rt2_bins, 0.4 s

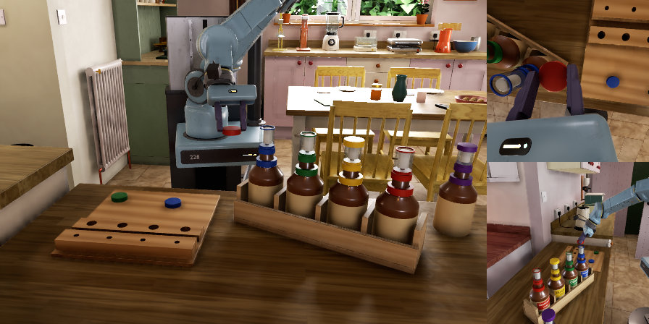R 599 9 232, 56 1 -83, 3 -100 1, 39. Base. Camera 1453 -63 464, -93 13 -35, 13 99 1

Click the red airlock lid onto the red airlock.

0 151 175 176 127 127 141 145 128 128 128
